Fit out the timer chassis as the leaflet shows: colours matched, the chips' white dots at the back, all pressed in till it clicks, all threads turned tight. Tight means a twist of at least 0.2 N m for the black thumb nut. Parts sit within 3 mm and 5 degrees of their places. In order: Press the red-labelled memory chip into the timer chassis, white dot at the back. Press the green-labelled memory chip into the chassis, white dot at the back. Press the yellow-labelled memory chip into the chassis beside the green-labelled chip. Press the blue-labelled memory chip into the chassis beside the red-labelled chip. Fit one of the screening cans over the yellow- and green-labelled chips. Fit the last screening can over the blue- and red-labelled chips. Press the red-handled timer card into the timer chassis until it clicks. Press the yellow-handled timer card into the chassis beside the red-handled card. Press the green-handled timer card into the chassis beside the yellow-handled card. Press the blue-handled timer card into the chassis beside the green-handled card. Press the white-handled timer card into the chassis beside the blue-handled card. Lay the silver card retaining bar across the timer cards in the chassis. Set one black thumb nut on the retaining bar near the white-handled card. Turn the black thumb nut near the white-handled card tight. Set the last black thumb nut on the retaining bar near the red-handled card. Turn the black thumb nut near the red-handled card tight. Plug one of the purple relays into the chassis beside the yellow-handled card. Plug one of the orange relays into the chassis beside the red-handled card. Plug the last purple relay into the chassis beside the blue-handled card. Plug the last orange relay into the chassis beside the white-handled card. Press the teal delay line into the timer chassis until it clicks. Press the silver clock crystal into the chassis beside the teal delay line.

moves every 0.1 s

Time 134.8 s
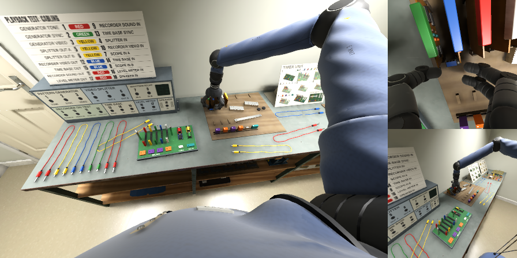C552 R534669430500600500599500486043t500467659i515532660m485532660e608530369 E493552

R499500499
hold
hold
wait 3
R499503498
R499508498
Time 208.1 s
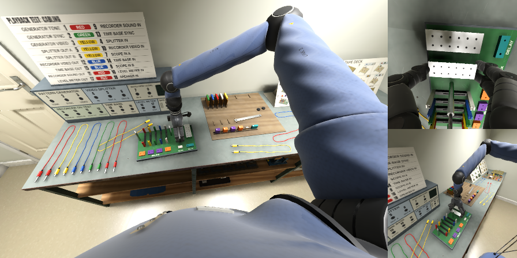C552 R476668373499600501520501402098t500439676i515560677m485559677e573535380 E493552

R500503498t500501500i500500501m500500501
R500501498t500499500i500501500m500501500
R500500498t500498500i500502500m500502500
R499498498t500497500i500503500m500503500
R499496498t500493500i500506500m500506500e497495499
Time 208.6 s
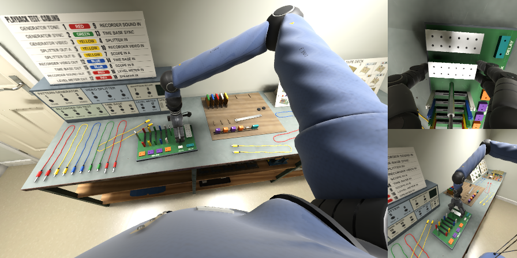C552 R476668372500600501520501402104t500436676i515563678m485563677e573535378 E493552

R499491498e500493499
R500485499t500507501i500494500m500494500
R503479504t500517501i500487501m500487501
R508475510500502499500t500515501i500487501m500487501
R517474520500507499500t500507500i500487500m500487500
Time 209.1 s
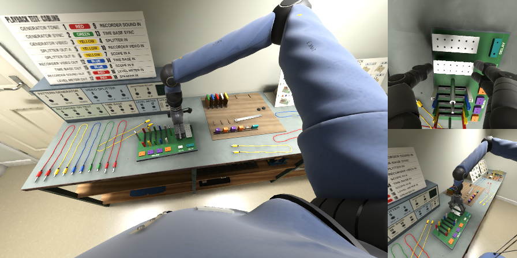C552 R478660374500600501519501402088t500445677i515556678m485556678e576529377 E493552

R526476529500513500500t500501500i500488500m500488500
R533481537500521500500t500501500i500488500m500488500e537492492
R536484541499527500500t500505500i500488500m500488500e536497492
R538486544500531500500t500511500i500488500m500488500e535499491
R539488544500532500500t500512500i500488500m500488500e533501491
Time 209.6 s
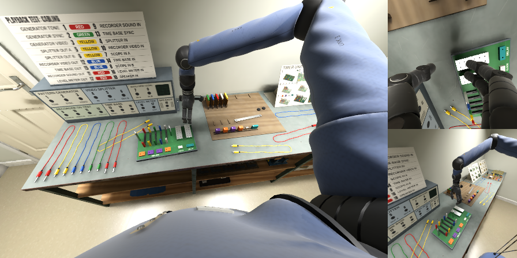C552 R494650394500600500480500402064t500452677i515538678m485538678e593525373 E493552

R538489544500531499500t500512500i500488500m500488500
R538488544500531499500t500512500i500488500m500488500e521494492
R538489544501531499500t500512500i500487500m500487500e515487492
R539488544501531499500t500513500i500494500m500494500e515492493
R538488544501531500500t500513500i500494500m500494500e515501495
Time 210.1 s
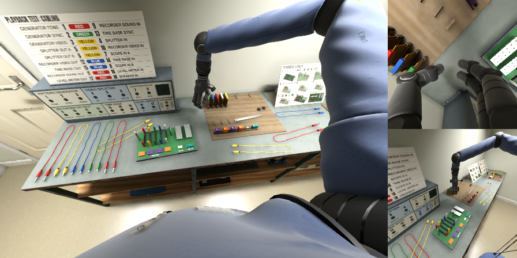C552 R515645417500600499430499428027t500471677i515521678m485520678e605521368 E493552

R539489544501531500500t500504499i500496499m500496499e514506496
R538490543501531499500t500514494i500486495m500486495e509507498
R536491541501529499500t500504499i500497499m500497499e505508500
R532493538501524499500t500513496i500492497m500492497e502508501
R530496534501519499500t500496503i500506502m500506502e501508501
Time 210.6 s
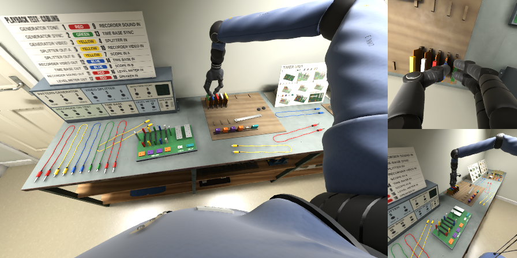C552 R534641440500600499404499473004t500485674i515512676m485512676e610524367 E493552

R525502528501513499500t500496502i500506502m500506502e497509503
R519506522501507500500t500494503
R512511515501503500500
R507513508
R502511502
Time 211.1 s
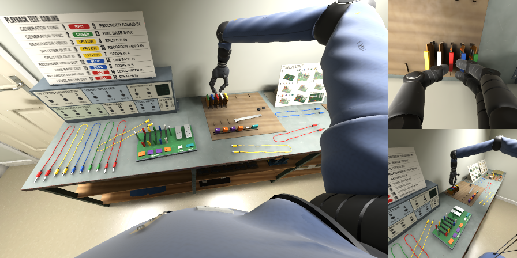C552 R544645451499600499401499486014t500481677i515517678m485517678e609528368 E493552

R500507500
R500504499
R500502499
hold
hold
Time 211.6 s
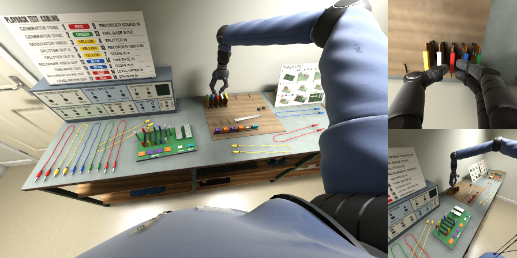C552 R544648451500600500401500486014t500481677i515517678m485517678e609529368 E493552

R499499498
hold
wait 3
R499504499
R499511498
R499515498
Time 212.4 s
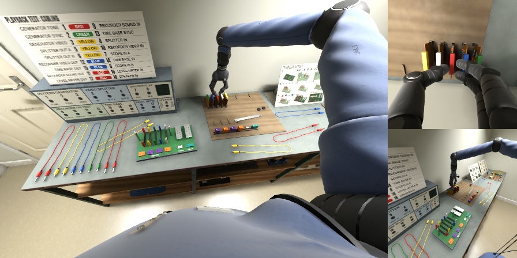C552 R544651451500600500401500486014t500481677i515517678m485517678e609531369 E493552

R499514499
R500510499
R500507498
hold
hold
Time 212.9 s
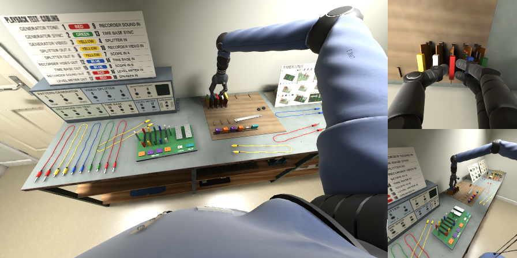C552 R544656451499600500401499486013t500481677i515517678m485517678e609534369 E493552

Rt500504500i500497501m500497501
Rt500505500i500496501m500496501
Rt500505500i500496500m500496500
R499499499t500506497i500495498m500495498
Rt500520490i500484493m500484493
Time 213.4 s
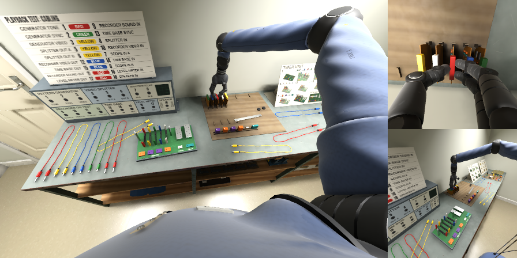C552 R544656451500600500401500486008t500484677i515515678m485515679e609534369 E493552

Rt500532481i500475487m500474487
Rt500535478i500472485m500472485
Rt500535479i500472485m500471485
Ri500472486
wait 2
R499491499
R499483499e495492501
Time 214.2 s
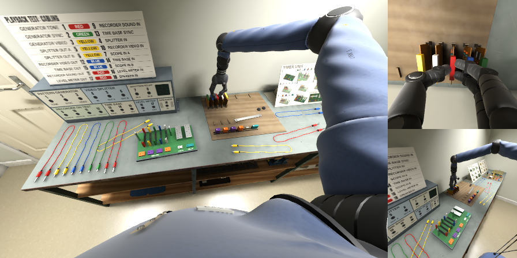C552 R544656451499600500401499486005t500486675i515514677m485514678e609534369 E493552

R499470499e496483499
R498462497
R494454495
R489455491e492468496
R480461486e487467497
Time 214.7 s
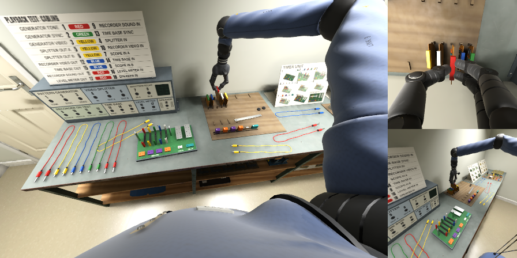C552 R542637449499600500401499486005t500486675i515514677m485514678e609521366 E493552

R471471479
R461482471499499499500
R454488466e480482502
R447492462e475480503
R446491460500499500500e477487504
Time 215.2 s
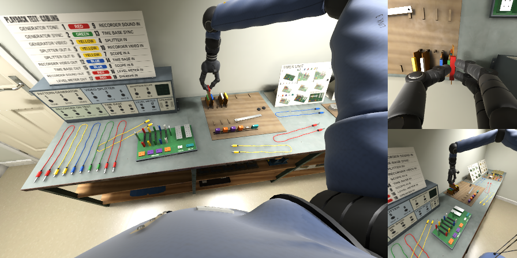C552 R525628436501600500401501485005t500486675i515514677m485514678e601509366 E493552

R445492459e478496506
R448492461e477498506
R447492461499499501500e474499507
R446492461e471498507
R445491460e465490505
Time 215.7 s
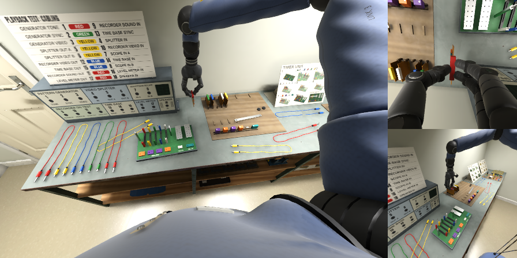C552 R498624416500600500401500484005t500486675i515514677m485514678e589506369 E493552

R446491460500499500500e460481501
R446491460e459483500
R446491460499499501500e460492502
R447492461499499501500e461498503
R446491461e459499502
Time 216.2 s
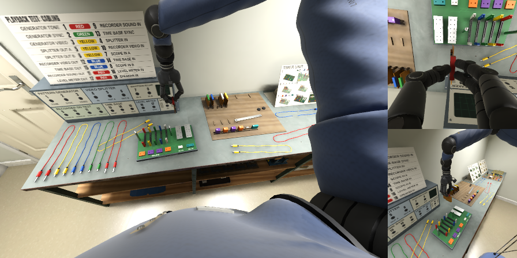C552 R467620394500600500402500482005t500486675i515514677m485514678e568498369 E493552

R447492460500499500500e457500501
R446491460e455500500
R447492461500499500500e455501499
R449493462e455500497
R453494465t500533480i500471485e458500495
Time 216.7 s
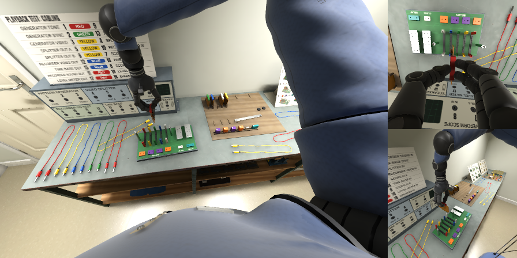C552 R440617374501600500402501481005t500486675i515514677m485514678e544497368 E493552

R457495468500499501500e462502495
R464502474e468507497
R472509479e473510499
R482515486e481513501
R490517492e489514503
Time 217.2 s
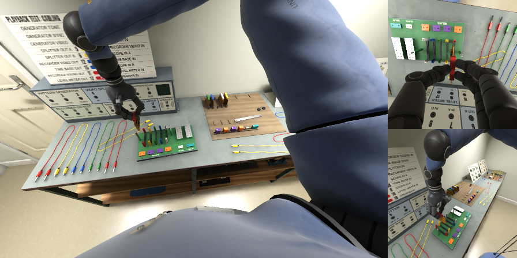C552 R424620362500600500402500480005t500486675i515513677m485514678e527499367 E493552

R496515496e495513504
R499510498e498509503
R500505499
R500502499
hold
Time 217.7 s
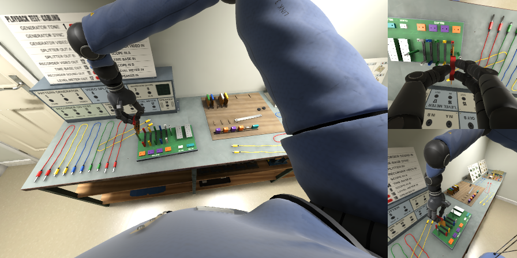C552 R423624362500600500402500480005t500486675i515513677m485514677e526502367 E493552

R500500499
hold
hold
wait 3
R500508498499500501500
R501518498499500502500
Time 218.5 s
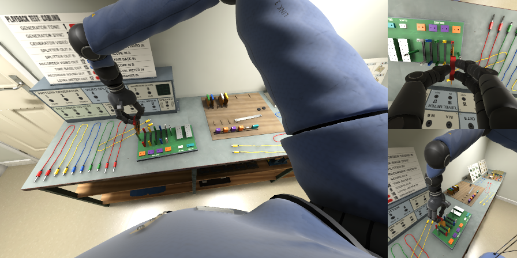C552 R423626362499600500402499480005t500486675i515513677m485514677e526504368 E493552

R502524498499500503500
R502523498
R501521498
R499518498e497511503
R499515498
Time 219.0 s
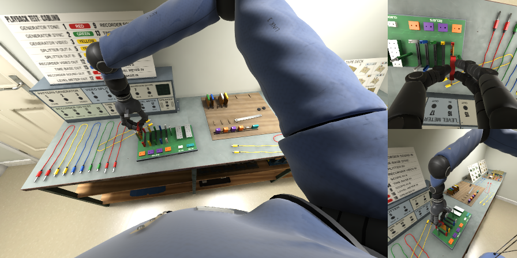C552 R424637361497600499402496480005t500486675i515513677m485514677e527512371 E493552

R499513498
R500513499
R500514500
R500515499
R499515498
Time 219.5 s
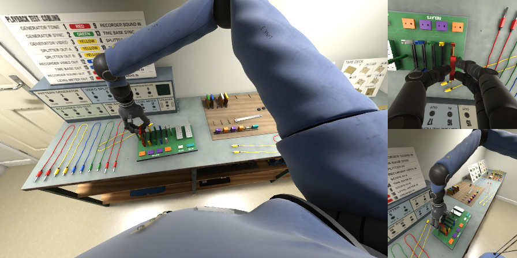C552 R424646361497600499402496480005t500486675i515513677m485514677e526518373 E493552

R499513499
R500510499
R500508499
R500508498
R500511498e498507501
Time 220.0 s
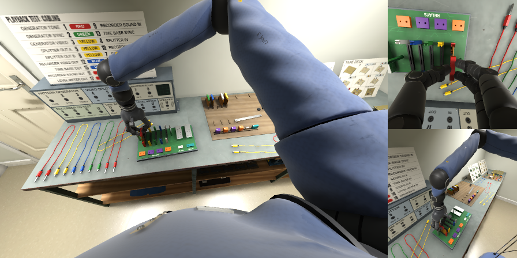C552 R423651361496600499402496480005t500486675i515514677m485514677e526521374 E493552

R500513498500500500500t500532482m500470485e497508501
R500512499t500534480i500472486m500472486
R500511499
hold
hold
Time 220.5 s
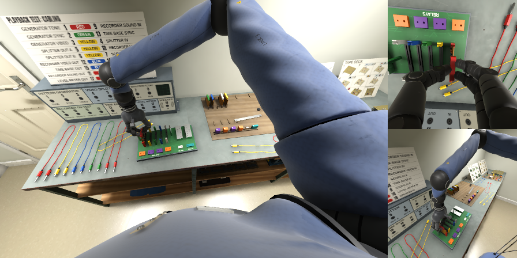C552 R423652362496600499402496480005t500487675i515514677m485514677e525522374 E493552

hold
R500507499t500518492i500485494m500485494
R500503499t500500501i500499500m500499500
R500501499t500498500i500501500m500501500
R500500499i500501500m500501500
R500499498
R500496498
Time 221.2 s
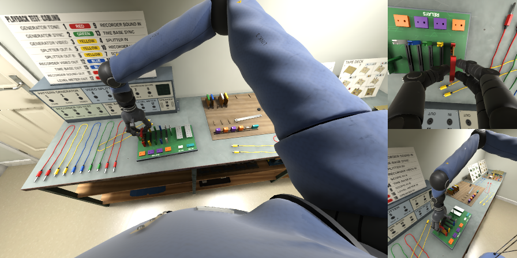C552 R424652361496600499402496480010t500484675i515516678m485516678e526522373 E493552

R500491498
R500485499t500502499i500499499
R505479502m500499499
R512477507500500499500t500500501i500501500m500500499e514484499
R524478516t500498502m500501501e523483500
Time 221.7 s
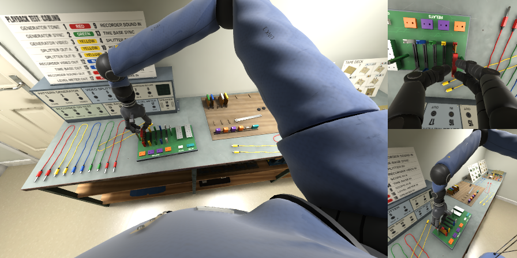C552 R426644363496600499402496480008t500485675i515516677m485516677e529516373 E493552

R534483522500500499500t500497502e533486502
R545488529500501499500i500501501m500501501e543490504
R550493533t500498500e546494504
R553496535500501499500e548496503
R553498534t500499500e546497501
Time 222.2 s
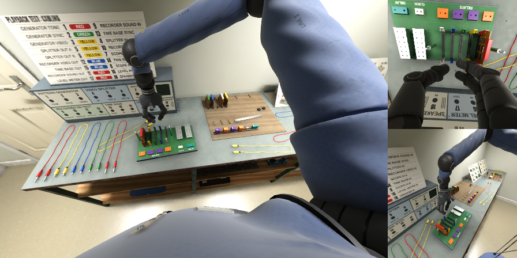C552 R449639378497600499402497481013t500482676i515517678m485517678e551510374 E493552

R553498534501501498500
R552498534
R552498535
R553498535500501498500e539497495
R554498535e537497494
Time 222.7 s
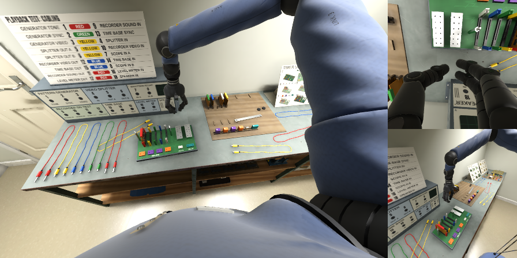C552 R477639397499600500402499482013t500481676i515517678m485517678e575509372 E493552

R552498534e537500494
R552498534e537501493
R553498535501501500500e535500492
R553497535
R553498534500501499500
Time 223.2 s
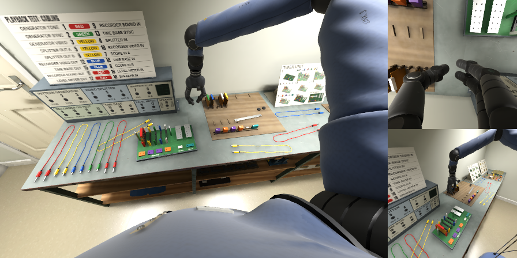C552 R505638416499600500401499484013t500481676i515517678m485517678e594508368 E493552

R552498534500501499500
R553498535e523503493
R553498534501501499500e519502494
R552497534e519506495
R551497534501501500500e523518497
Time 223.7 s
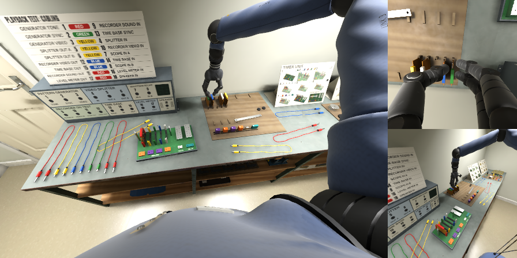C552 R530638432500600499401500485013t500481676i515517678m485517678e607509364 E493552

R551500533e520520498
R547503530
R541504527501501499500
R533506522
R527510517
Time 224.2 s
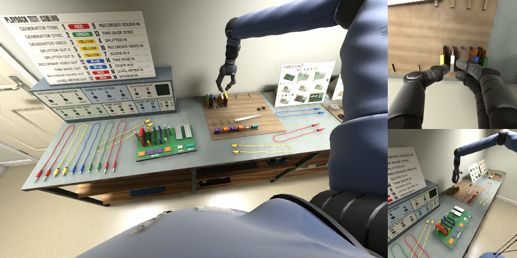C552 R556640450499600499401499486013t500481676i515517678m485517678e614516363 E493552

R518513511
R511515506
R504512502e500518505
R500509500e502520504
R499505499
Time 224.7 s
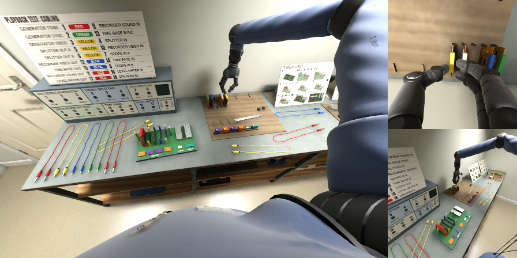C552 R562647453500600500401500486013t500481676i515517678m485517678e615523364 E493552

hold
R499499498
hold
R499499499
hold
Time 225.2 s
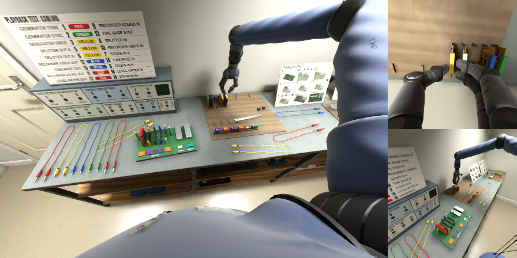C552 R562648453500600500401500486013t500481676i515517678m485517678e616524364 E493552

hold
hold
hold
R499504498
R499511498
R500515498500499500500
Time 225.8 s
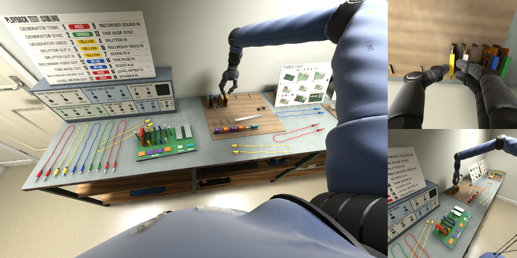C552 R562652453500600500401500486013t500481676i515517678m485517678e616526365 E493552

R499514499
R499510499
R499507498
hold
R499501498i500501500m500501500
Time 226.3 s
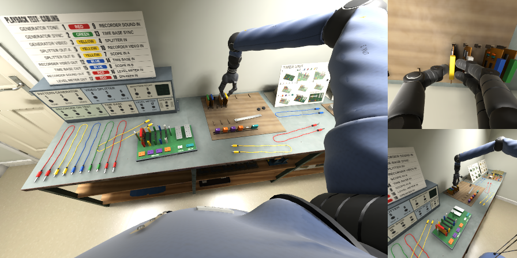C552 R562656453500600500401500486013t500481676i515516678m485516678e616529365 E493552

Rt500504500i500497500m500496500
Rt500505500i500496500
Rt500502500m500496500
R499499499t500507497i500496498m500496498
Rt500521490i500485493m500485493
Rt500533481i500476488m500475488
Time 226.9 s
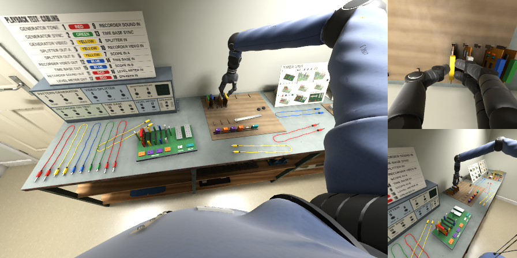C552 R562656453500600500401500486007t500484676i515514677m485513678e615529365 E493552

Rt500535479i500473487m500473486
Rt500535479i500472486m500472486
hold
hold
R499492499
R499484499
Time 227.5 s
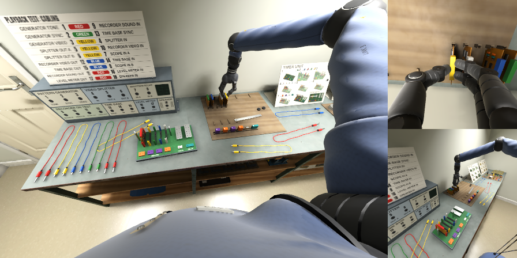C552 R562656453500600500401500486005t500486675i515513677m485513677e616528365 E493552

R499472499
R499462498e497483498
R495455495e496477497
R489453492e495475496
R481461487e494482498
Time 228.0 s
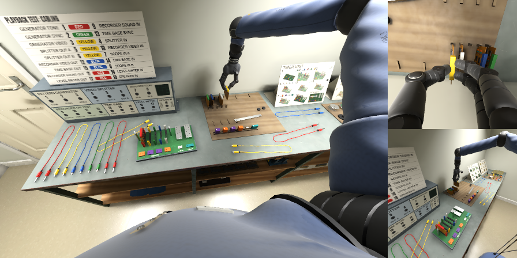C552 R560637452500600501401500486005t500486675i515513677m485513677e616518362 E493552

R473471481e493488500
R463482474e492493502
R454488469e490495503
R449492464499499500500e487497505
R446492463e484497506
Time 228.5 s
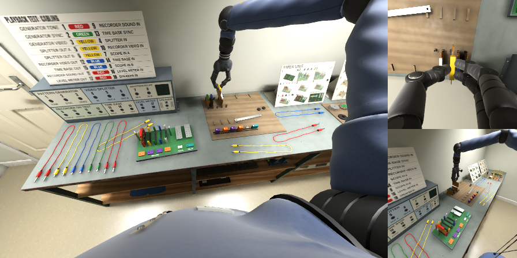C552 R540628439500600501401500485005t500486675i515513677m485513677e613511362 E493552

R447492463499499500500e482497507
R446492462e479497508
R446492463500499500500e473484505
R446492463e469482505
R446491462e470488506
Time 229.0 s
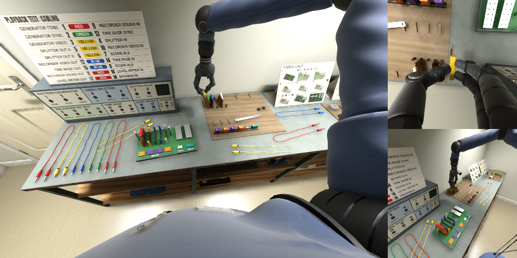C552 R513625420501600501401501484005t500486675i515513677m485513677e601504364 E493552

R447492462499499501500e471495507
R446492463e469495507
R447492463
R446491463499499500500
R446492462
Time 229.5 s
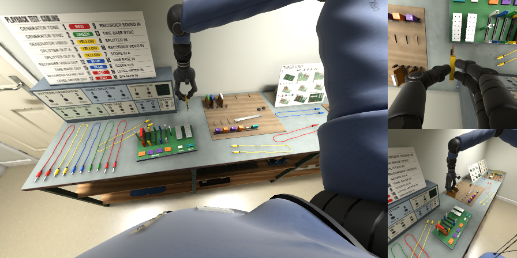C552 R489621403500600500401500483005t500486675i515513677m485513677e584501368 E493552

R446492463t500533480m500471485e460498506
R446492463500499501500e459496504
R447492463e458497503
R447492462e455495500
R447493463500499500500e450483493
